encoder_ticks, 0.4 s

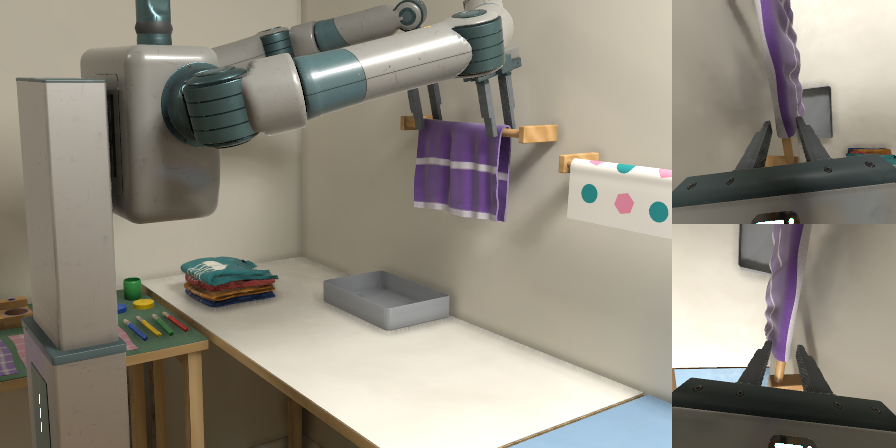R joints 104 22 -85 69 88 -94 -43, 780 -147 510, 26 0 -97, 97 0 26, 46. L joints 104 16 -85 66 87 -94 -40, 779 92 510, 26 0 -97, -97 0 -26, 46. Torso joints 819. Base. Camera -432 -1321 631, 54 82 -20, 83 -55 1
3235,2297,1075,2833,3044,982,1561,46,3235,2233,1076,2802,3043,983,1589,46,819,0,0,2048

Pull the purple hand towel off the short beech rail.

3233,2299,1076,2836,3044,984,1557,34,3232,2239,1077,2812,3040,989,1594,34,819,0,0,2048
